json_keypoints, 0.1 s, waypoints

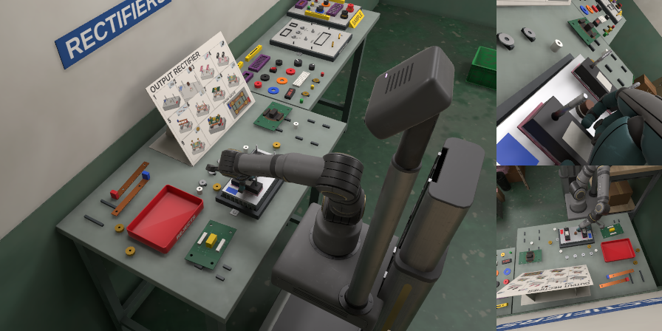R 354 -1 58, 0 0 -100, 0 -100 0, 25, tips 13 12 91, 14 64 91, 6 37 55. Base. Camera -82 774 1032, 35 -62 -71, -87 -49 0
{"arm": {"points": [354.4, -1.2, 177.6, 354.6, 21.5, 57.6, 354.4, -23.9, 57.6], "thumb": [13.1, 12.4, 90.7], "index": [14.2, 64.1, 91.1], "middle": [5.7, 36.7, 54.6]}, "base": [0.0, 0.0, 0.000]}

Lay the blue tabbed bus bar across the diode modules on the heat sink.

{"arm": {"points": [354.7, -1.2, 177.4, 354.4, 22.4, 57.5, 354.7, -24.8, 57.4], "thumb": [13.0, 12.0, 90.5], "index": [13.6, 66.3, 90.9], "middle": [5.7, 36.2, 59.5]}, "base": [0.6, 1.0, 0.000]}
